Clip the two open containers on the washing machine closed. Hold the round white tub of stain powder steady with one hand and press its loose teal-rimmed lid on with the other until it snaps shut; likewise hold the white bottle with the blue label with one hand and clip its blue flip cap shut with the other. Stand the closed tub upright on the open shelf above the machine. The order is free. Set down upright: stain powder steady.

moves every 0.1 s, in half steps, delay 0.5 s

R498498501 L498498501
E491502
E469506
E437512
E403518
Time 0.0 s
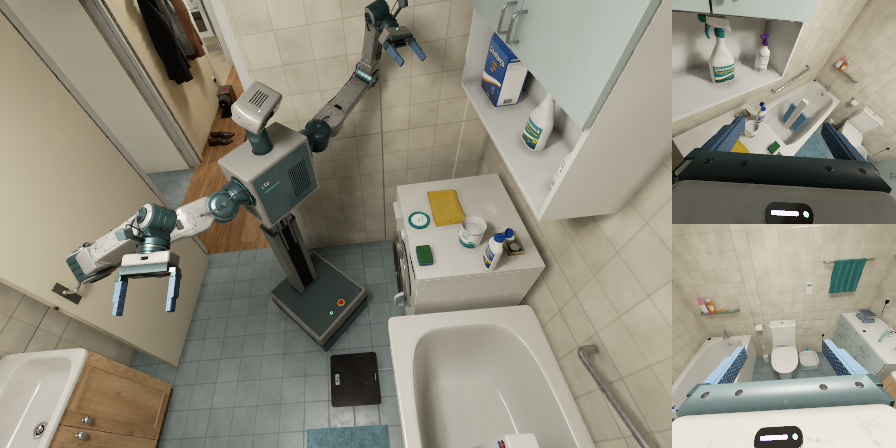C551 R372648321501531405400497498110e292673376 L548631525548550428428474435110e510681611

E377523
L497498502 E361526
R497498503 E359527
E369525
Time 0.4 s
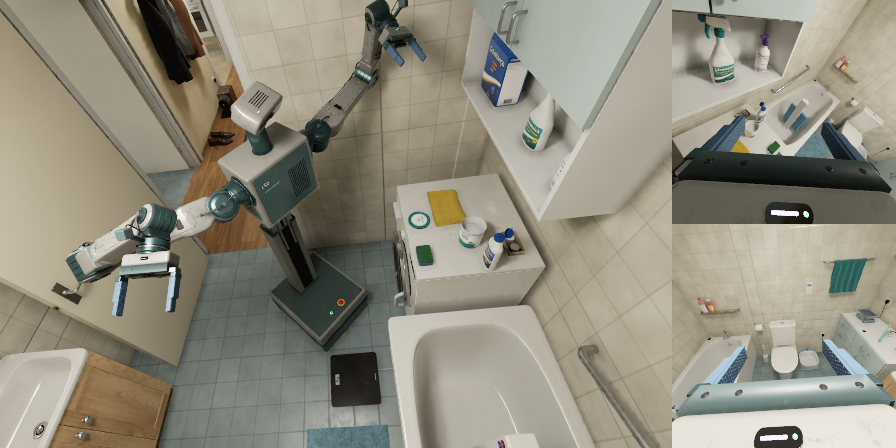C551 R372647321501531405400497498110e292673377 L548631525548550428429474435110e510681611

E392520
E425514
hold
hold
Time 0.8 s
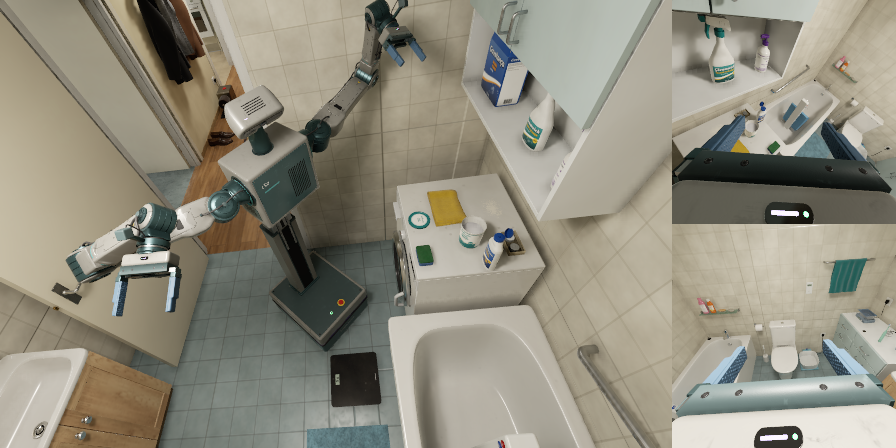C551 R372647321501531405400497498110e292673377 L548631525548550428429474435110e510681611

hold
hold
hold
hold
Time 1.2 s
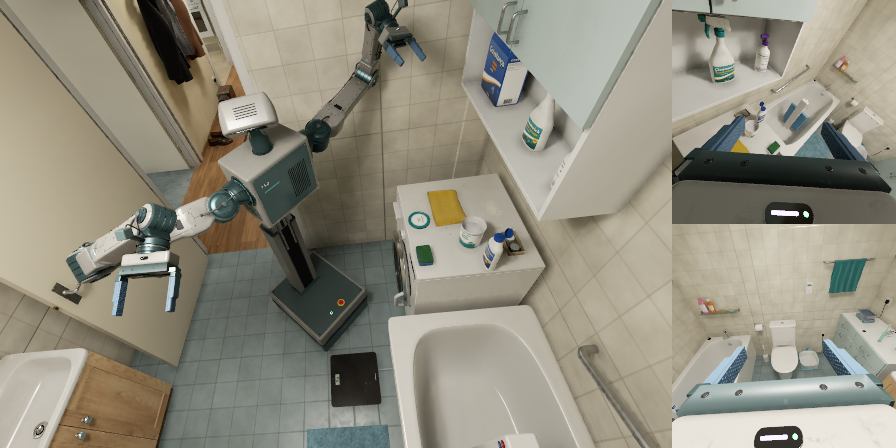C551 R372647321501531405400497498110e292673377 L548631525548550428429474435110e510681611

hold
E505500
E524500
E554501
E587502
E616503
E636503
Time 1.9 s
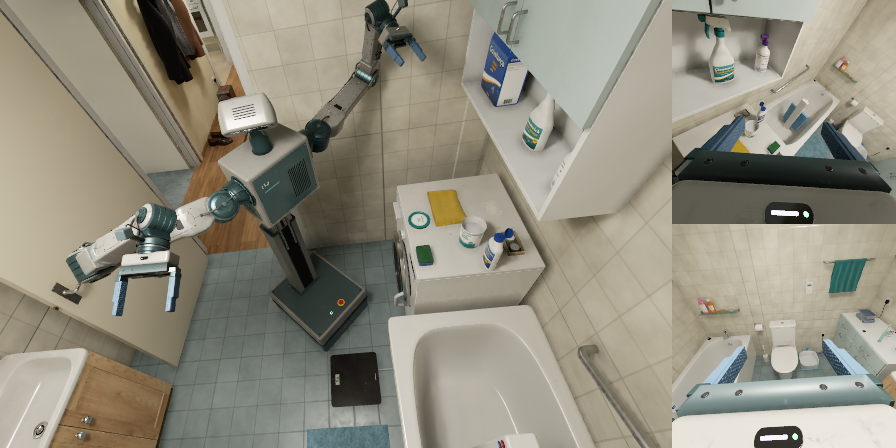C551 R372647321501531405400497498110e292673377 L548631525548550428429474435110e510681611

E646503
E645503
E632503
E608503
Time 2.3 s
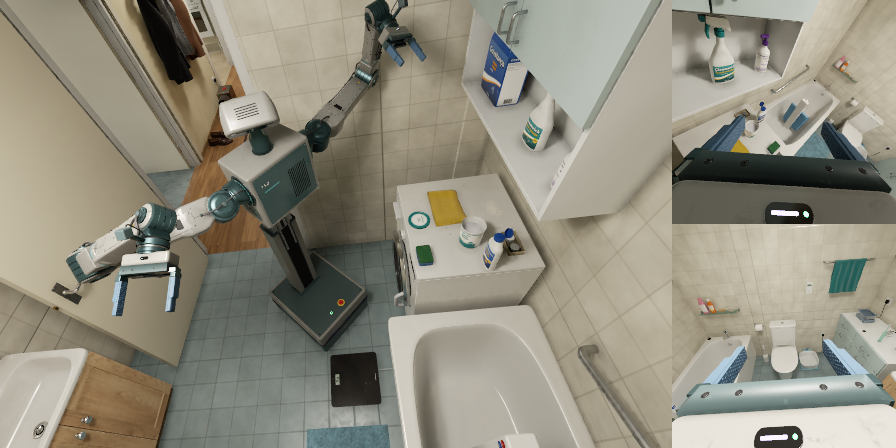C551 R372647321501531405400497498110e292673377 L548631525548550428429474435110e510681611

E576502
hold
hold
hold
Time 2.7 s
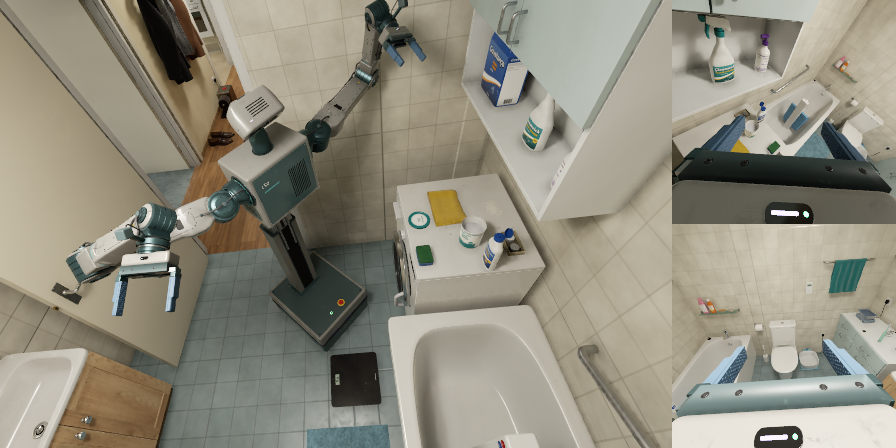C551 R372647321501531405400497498110e292673377 L548631525548550428429474435110e510681611

hold
hold
hold
hold
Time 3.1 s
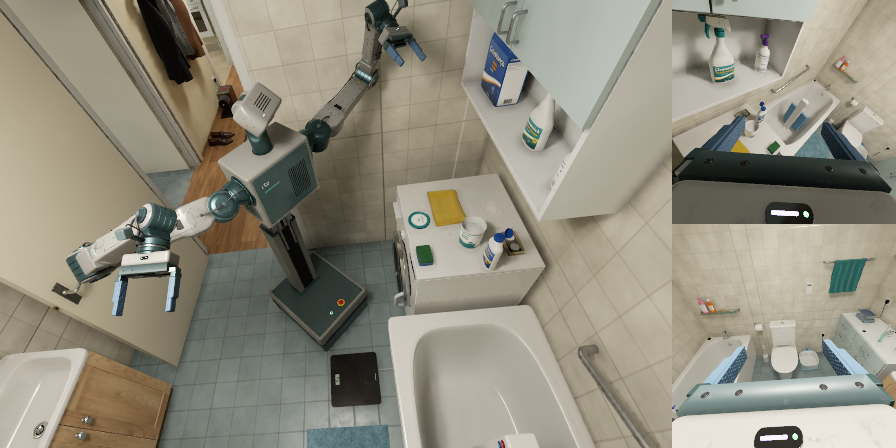C551 R372647321501531405400497498110e292673377 L548631525548550428429474435110e510681611

R515508501498496498484 L502512491502498502500
R531518500495492497500 L506528480503498504500
R544528497493490495474 L512540469505496503500e610562417
R562538494493486493500e549582431 L517548452507496505500e608558411
R582548492491482494500e555588430 L524560438510492508500e538518468
R592554492488478492491e546568446 L524570428512490510500e458464533
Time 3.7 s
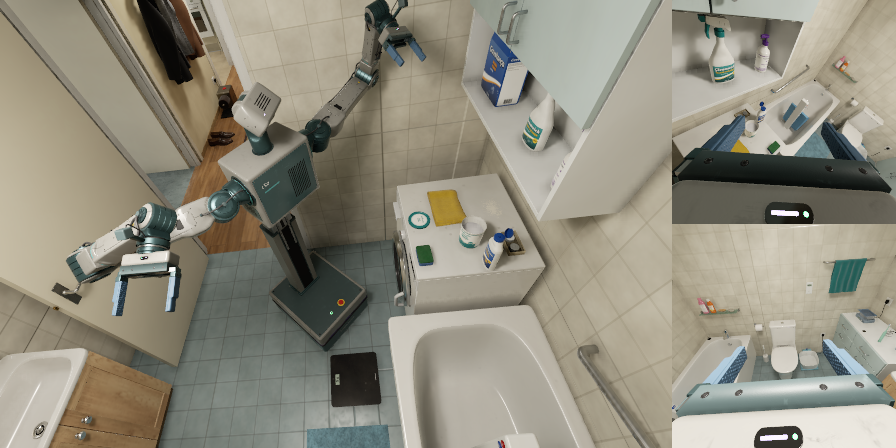C551 R372647321501531405400497498110e292673377 L548631525548550428429474435110e510681611

R591558498486478491500e514508487 L518578427513490512500e410418569
R589556507485476489491e482422530 L510580431514488509500e397386564
R597560513483472487500 L507588433515486511500
R611568516483468487490 L512604430515484511500
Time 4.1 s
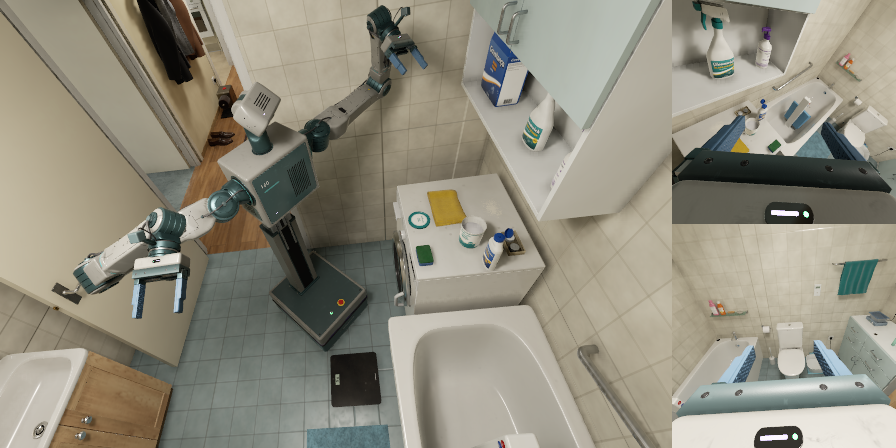C551 R380652321508527404400500491084e296680371 L550638520548553430430474433110e523688601

R626580515483462487500 L519620431517484513500
R633588514483460487491 L521632434517484515500
R628592519483456487500 L518638445517482515500
R613592526484454489490 L512640457517482513500
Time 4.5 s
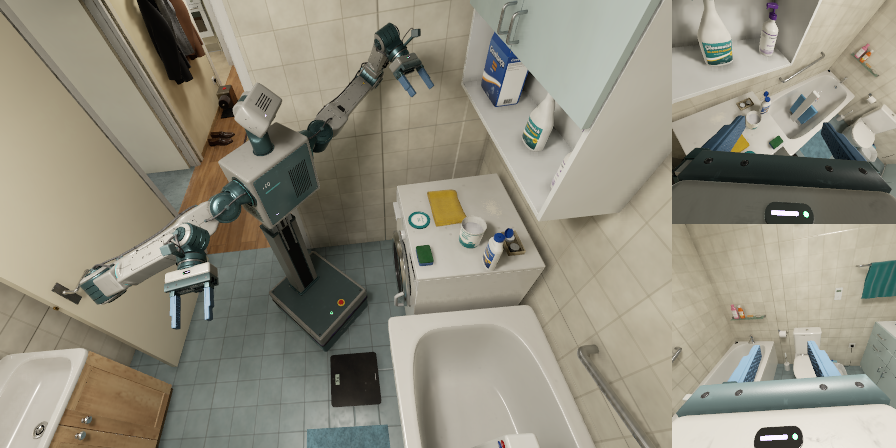C551 R396662320521518404402504480066e300684366 L554651507549561437437475427110e514679608

R597592537484452489500 L502642469515480513500
R582588541483452487491 L496642478515482513500
R570586545483452487500 L491642487515482513500
R564586544484452489491 L494644491515482513500
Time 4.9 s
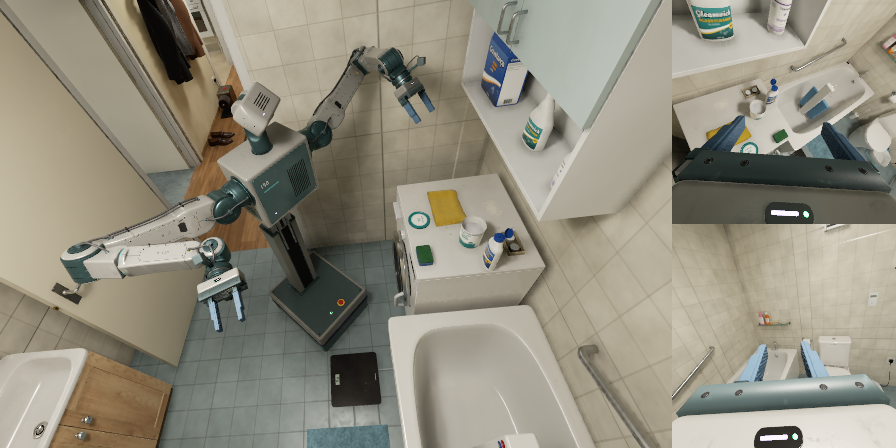C551 R414674322539506408408508461047e302662370 L557670497549570448446478419110e507663608

R556586546484452491500 L497646496515482513500
R549586549484452493490 L496648501515482513500
R541584551484450493500 L493646506513482512500
R534582556485450495492 L488644511513482512500
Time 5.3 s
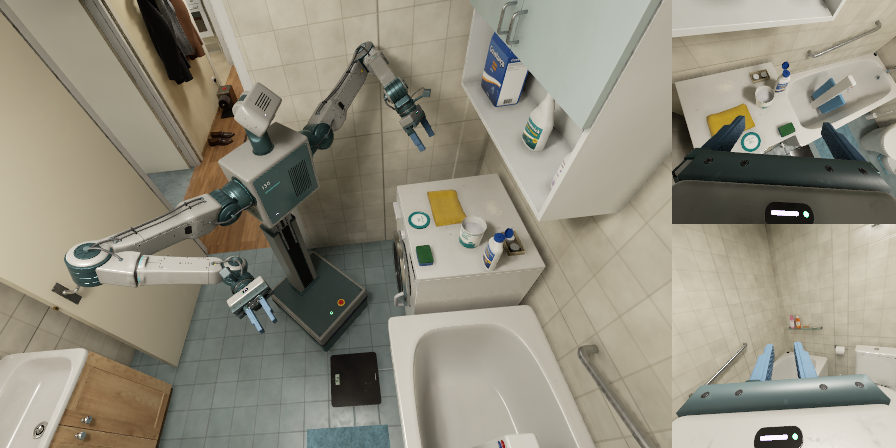C551 R431689327561493421422508439028e314655363 L558694491548578460457482412110e512656602

R528580560485450497500 L487642515511482512500
R527578562487450498500 L486642519511484512500
R529580563488450502500 L486644523511484512500
R532580567489452504500 L485644527511484512500
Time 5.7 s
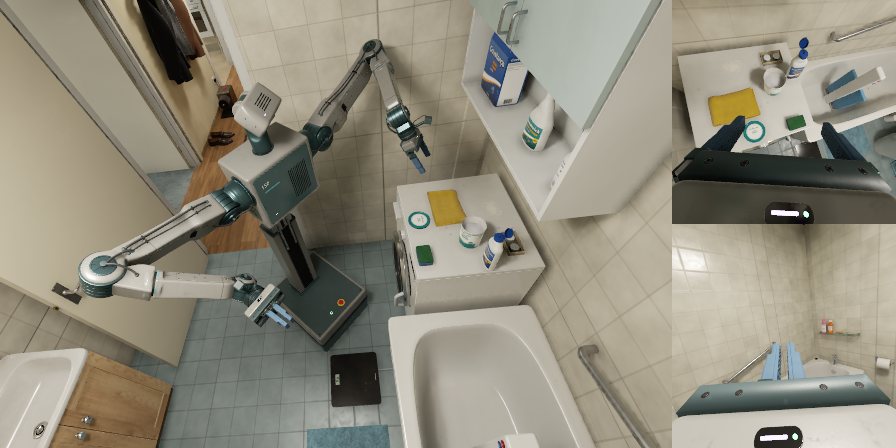C551 R440703334579483441441505420008e324657356 L558718490546584472467487406110e518652594

R537578570489452508500 L486642529509484513500
R541576571490454510500 L484640532508484511500
R546574574490454512500 L483640536506486511500
R552574577493456516500 L479640539506486511500
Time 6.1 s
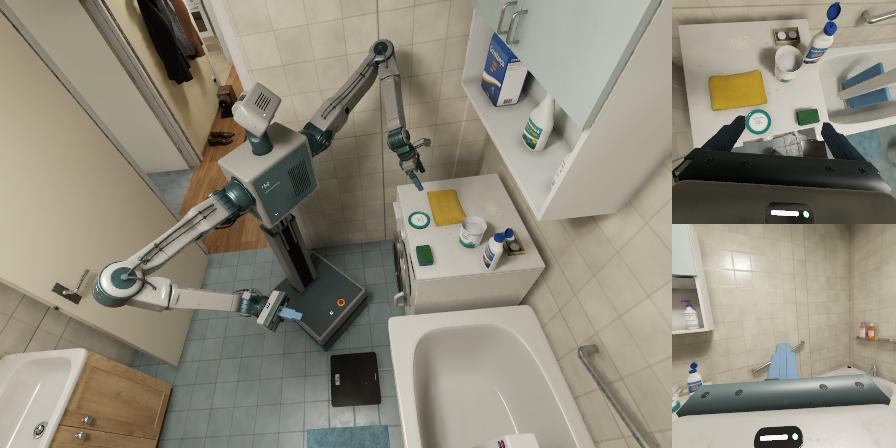C551 R445717343591477466465499406000e336659349 L556742492543589482477491403110e527649582

R559572580493458518500 L478638541506486511500
R558564576494462520500 L478636543506486509500
R540544555495474515500 L482606534506488507500
L486562521
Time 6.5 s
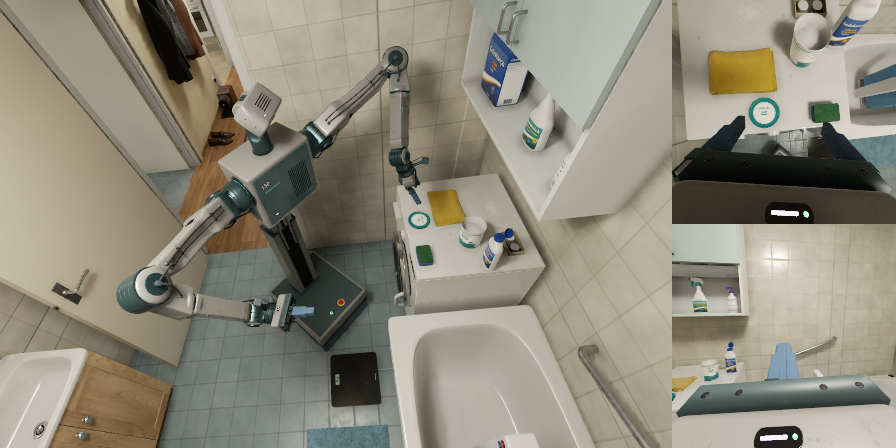C551 R451730353598480493491493401000e356660344 L555766496538592490487495401110e537650567

R502506512
hold
hold
hold
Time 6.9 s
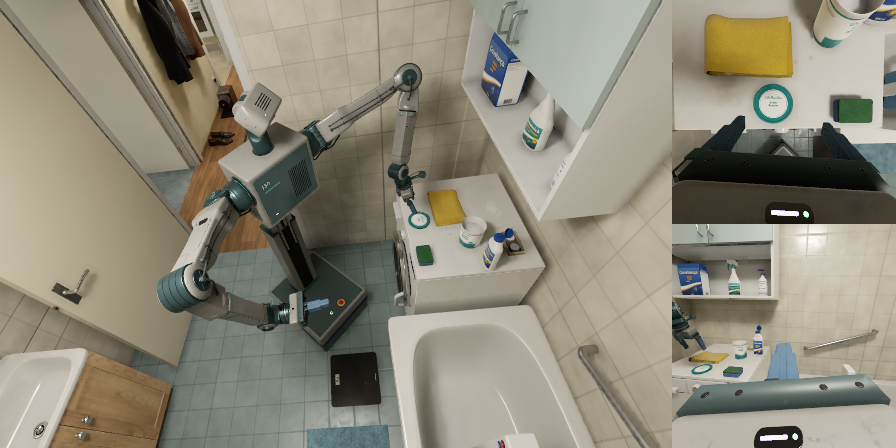C551 R461741366598490516515489402000e382660343 L552789503534594496495498400110e546657550

hold
hold
R500498500 L502498502
L500496502
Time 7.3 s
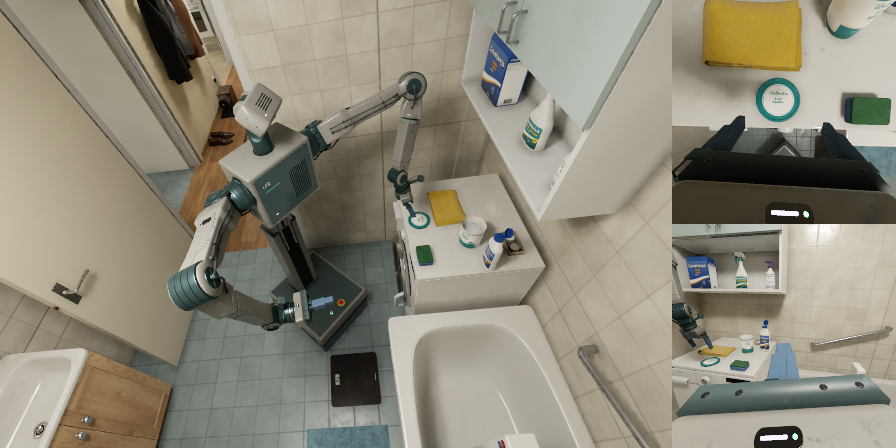C551 R462743368598493520519489402000e388660344 L551794504532595498497498400110e549661543

hold
R496496501
hold
L500498500
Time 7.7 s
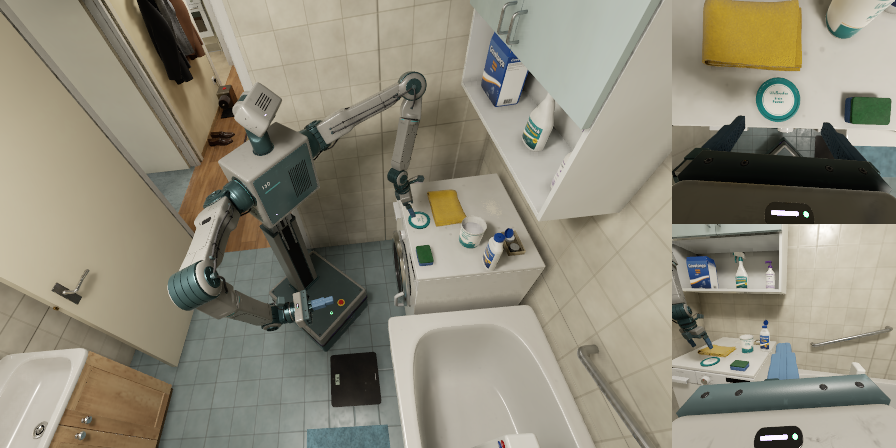C551 R462743368598493520519489402000e388660344 L551794504532595498497499400110e549661543

hold
hold
R497498496494504501500
R495498485487510507500
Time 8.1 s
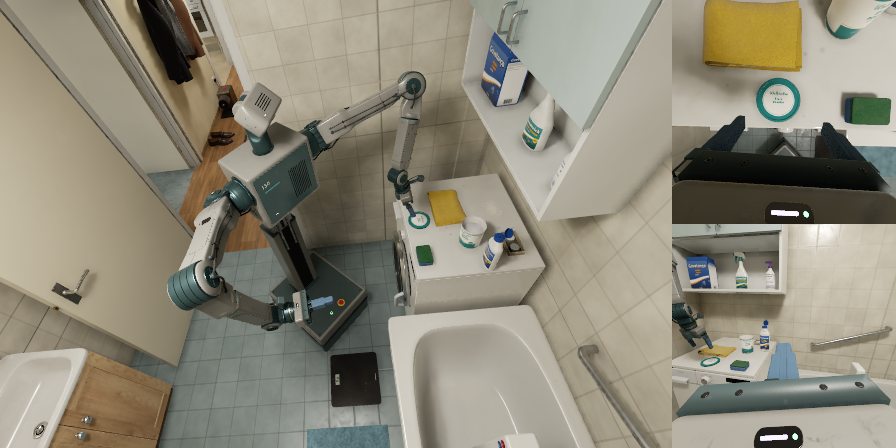C551 R462743368598493520519489402000e388660344 L551794504532595498497499400110e549661543

R490500471474520513500
R483502458464528524500
R474506452456534533500
R462508455453532542500
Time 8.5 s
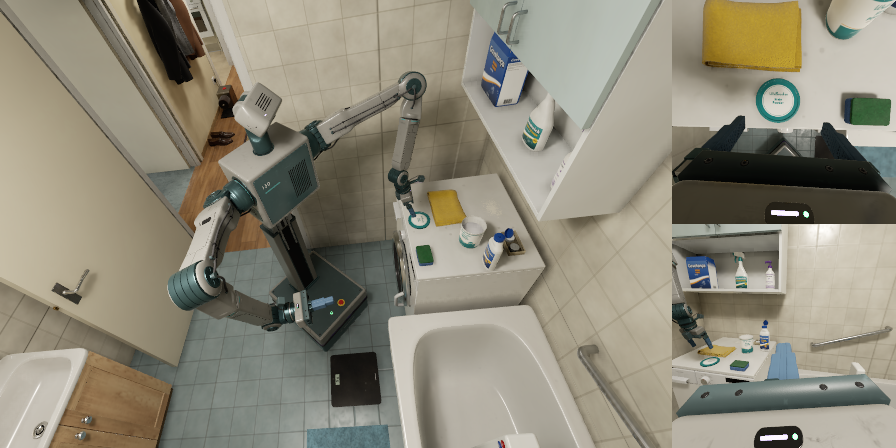C551 R463743368598493519519489402000e388660344 L551794504532595498497499400110e549661543

R451512469457526548500
R443512491462516553500
R441512520472506553500
R444508544479494547500
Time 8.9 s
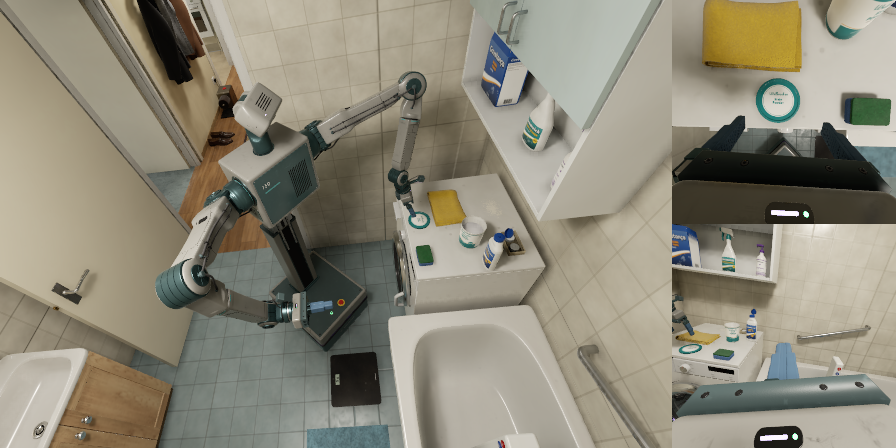C551 R461744363600504508509475404000e382657344 L551794504532595498497499400110e549661543

R449502561488484539500
R458498566494480530500
R469494559498480521500
R480494543498486513500
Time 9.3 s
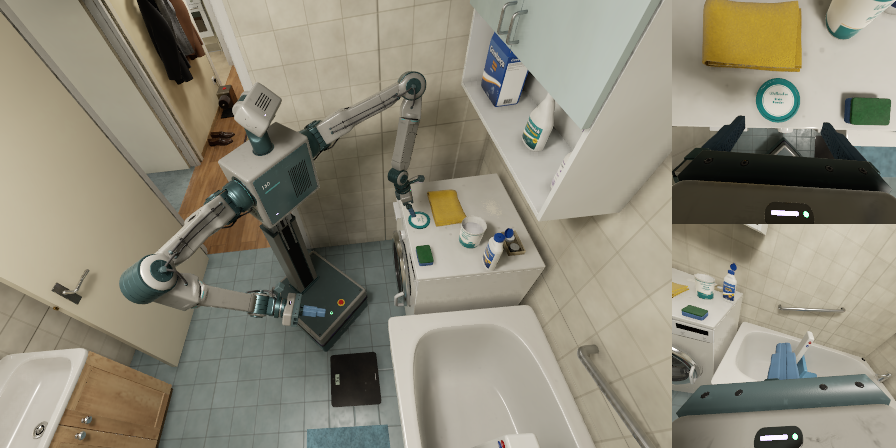C551 R454746358595529490505454411000e363651346 L551794504532595498497499400110e549661543

R490496522499492506500
hold
hold
hold
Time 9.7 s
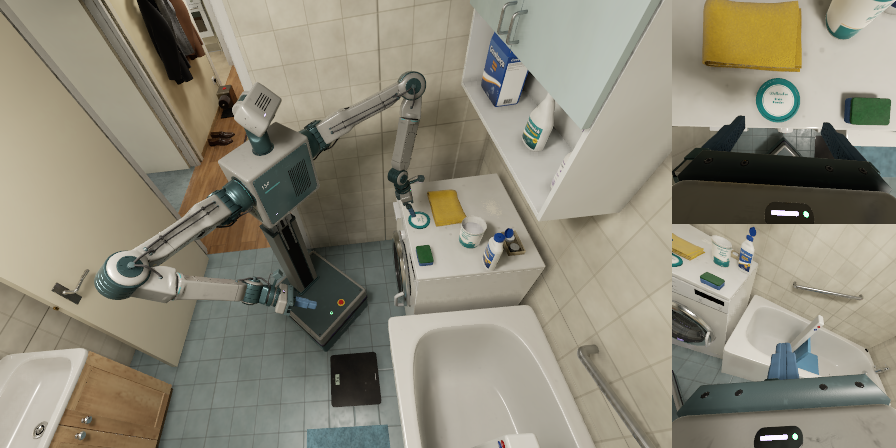C551 R447747365588547492520450416000e345650350 L551794504532595498497499400110e549661543

hold
hold
hold
R495496503
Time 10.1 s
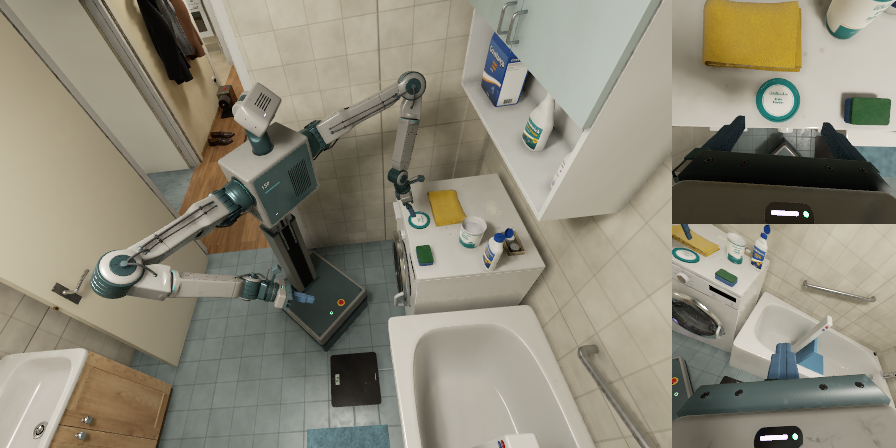C551 R445747370585552498527451417000e341651351 L551794504532595498497499400110e549661542

R493496504
R493496506
hold
hold
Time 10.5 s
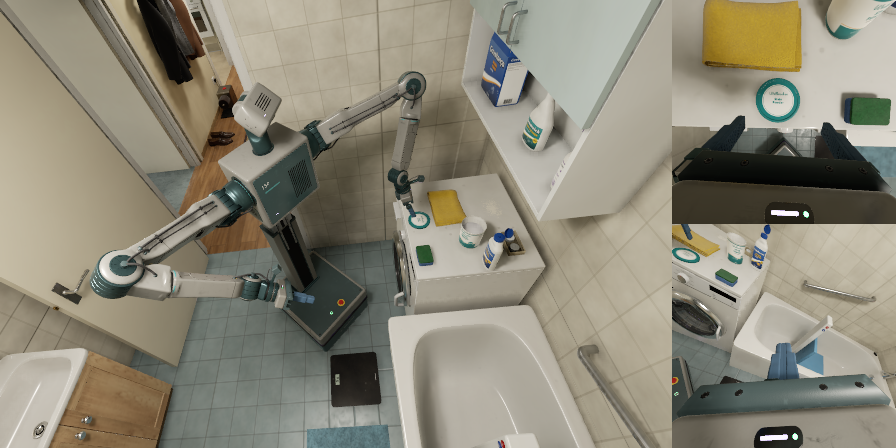C551 R445747370585552498528451417000e341651351 L551794504532595498497499400110e549661543

hold
R495492495501504496500 L505480505498498500500
R493486487505510493500 L510464510498494500500
R490480480506516489500 L511450514496492501500
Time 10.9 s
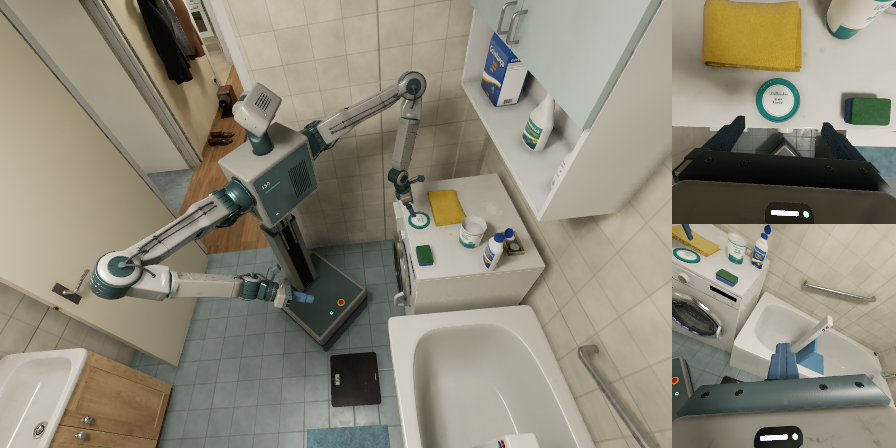C551 R444746371585552498528451417000e339652351 L551794504532595498497499400110e549661543

R485478478507518486500 L509446516494492501500
R485478476509518484500 L506450517495494503500
R485480476509518484500 L503460516493496506500
R487482474511520482500 L501472514493500506500
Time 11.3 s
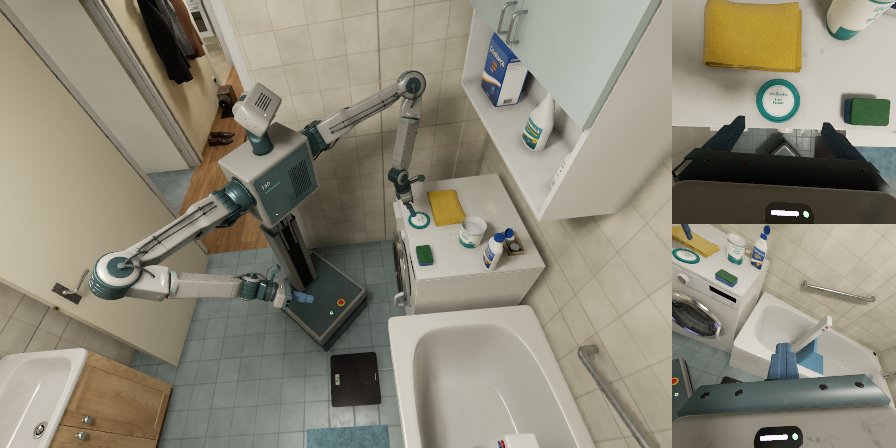C551 R444746370586551497526451417000e338652351 L552793504532595498498498400110e549661544

R486484472513522481500 L499484515493504504500
R487486474513522481500 L497498517492504502500
R485488478513522481500e420630537 L494512522494504499500e430656630
R484490483514520481500e427636541 L491530526496504499500e425674613
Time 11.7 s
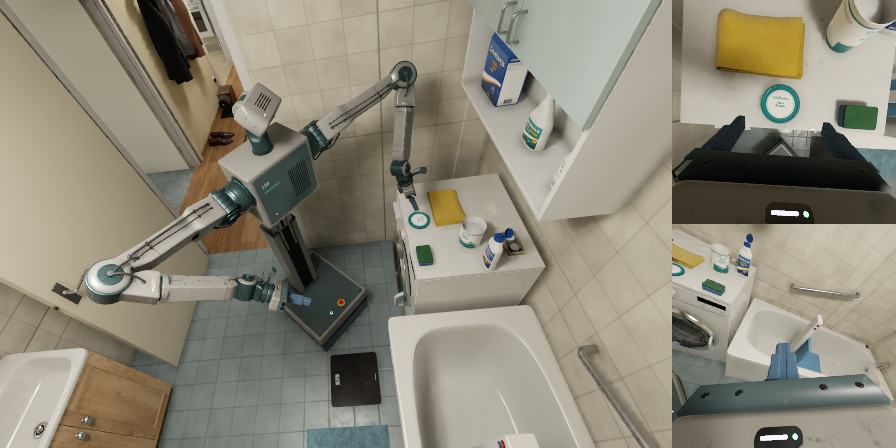C551 R443743366589545491514453413000e326661353 L553785507531595496502496400110e544662563

R487494484516520480500e446614537 L489546527e428664586
R487496486516518480500e463586530 L490552522e421676565
R491498487516518480500e471578528 L490554512e412686548
R494498489514516481500e468608543 L492552502e407698527
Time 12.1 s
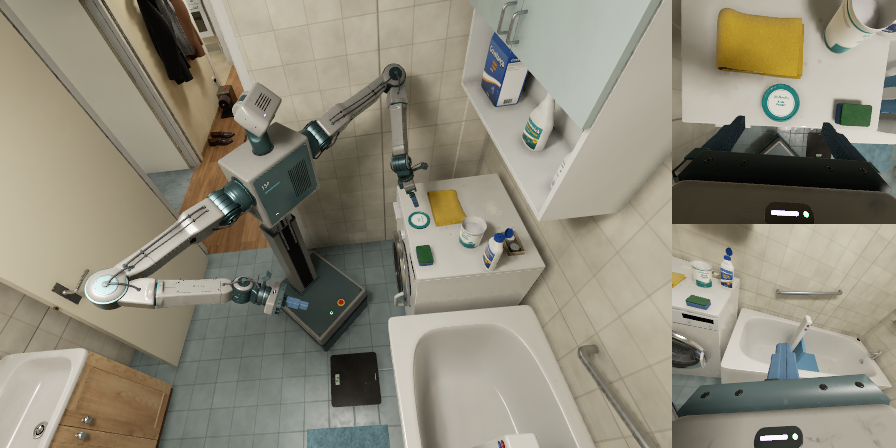C551 R441741362592536483499459409000e313677356 L554783509529595492501491400110e536674584

R497496495514516479500 L495550497502500498500
R497494496514514477500 L498548492504498497500
R498494500512512477500 L502546489505498497500
R498496500512512479500 L505544487508496498500
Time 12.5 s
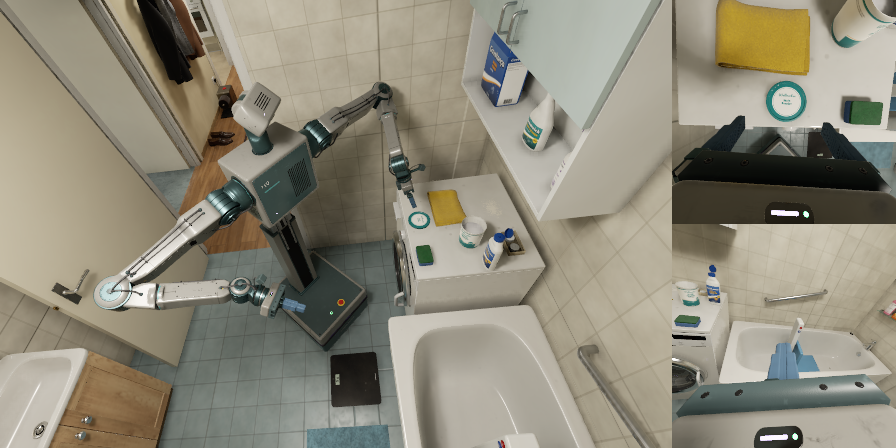C551 R439740359593528475485468407000e303695362 L552790513529595490499490401110e524701600

R502496500512512479500 L507544484510496500500
R502496500510512480500 L506542480511496502500
R502496500511510482500 L502538479511496502500
R500496502507508486500 L498528482509496502500
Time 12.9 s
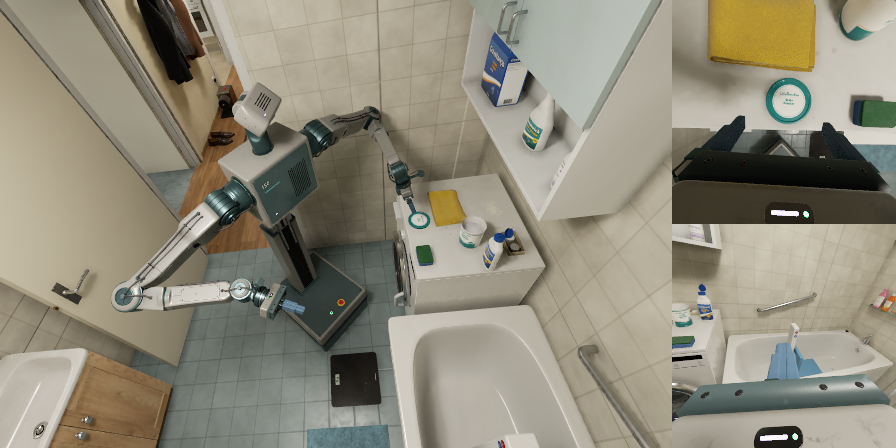C551 R439740358593520469474478406000e298716370 L552798513530595491500491400110e510731603

R498496502504504491500 L498516488
R498498502
hold
hold
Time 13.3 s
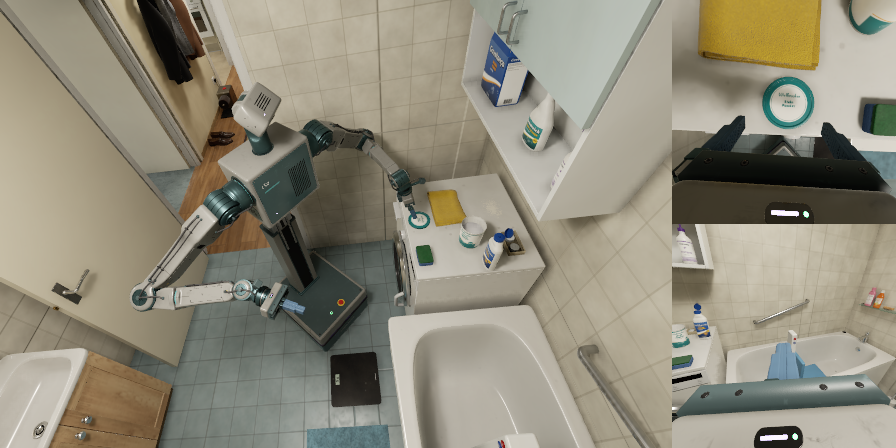C551 R439740358593511464465488407000e298734380 L553806510529596497502496400110e499755594

hold
L498498502
hold
L496498503
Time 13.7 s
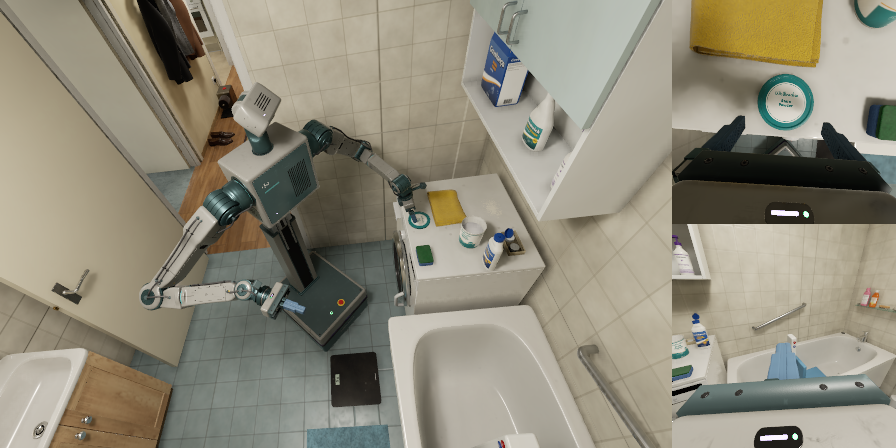C551 R439740358592507462462492408000e299742385 L553809508529596500503500400110e494766586

L495496503
L495496503
hold
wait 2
L498506500500500508500
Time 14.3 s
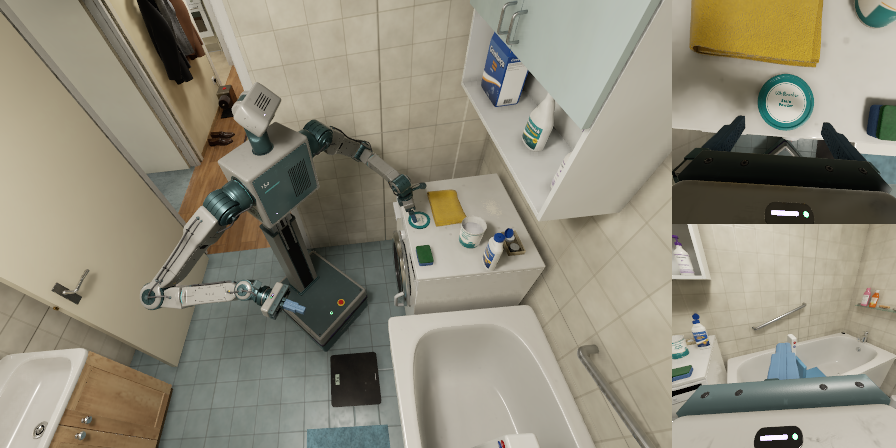C551 R439740358592507462463492408000e299743385 L553809508529596501503500400110e494766586

L496516501499502516500
L496524499500502522500
L496530499500500529500
L495530497500500529500
L495532497500500529500
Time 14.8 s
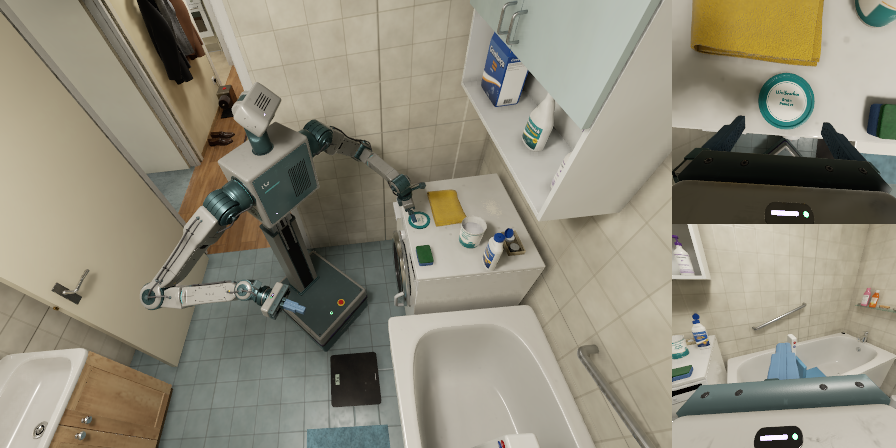C551 R439740358592507462463492408000e299743385 L553809508529596500503500400110e494766587

L493538497499500525500
L496542499500500520500
L500544502
L506542501499500506500
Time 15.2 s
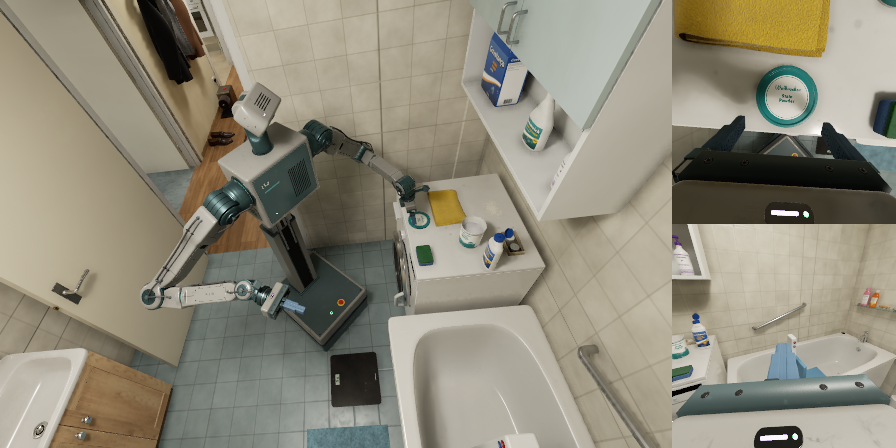C551 R439740358592507462463492408000e299743385 L552813508516599500503500400110e495767584

L513530502
L519516502
hold
L509500502500500500500
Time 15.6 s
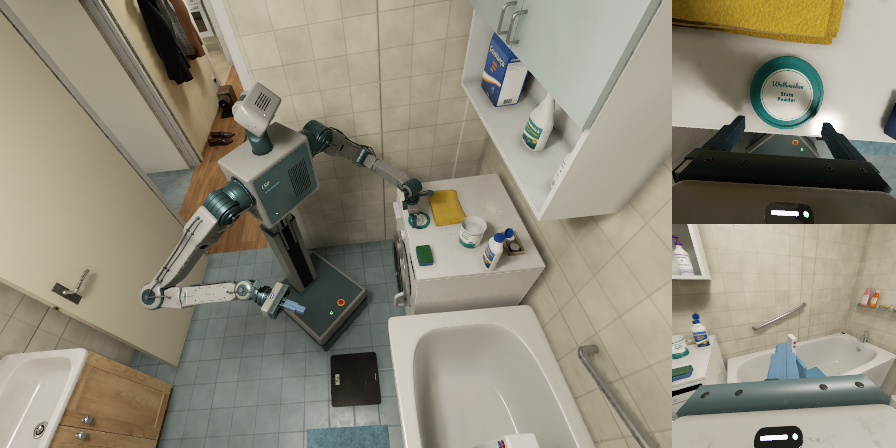C551 R440740358592507462463492408000e299743385 L552820507502600500503500400110e496770580

hold
L500498500500500500494
hold
hold
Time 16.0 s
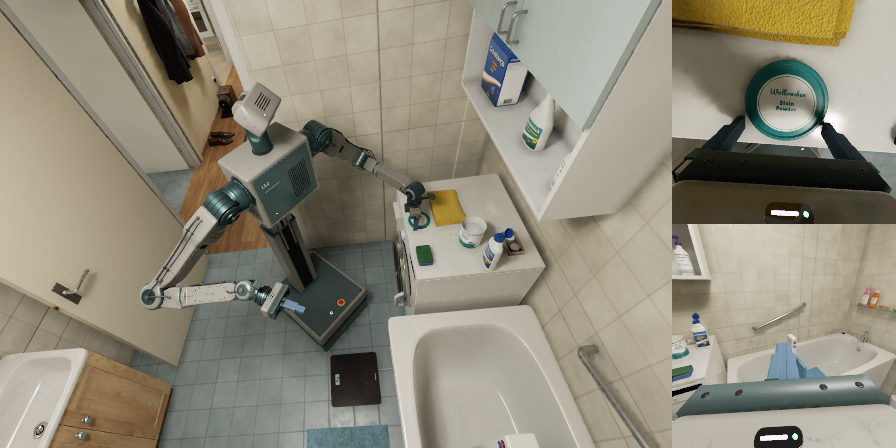C551 R439740358592507462463492408000e299743385 L554825507500600500503500400110e495772577

hold
L500498502500500500494
hold
hold
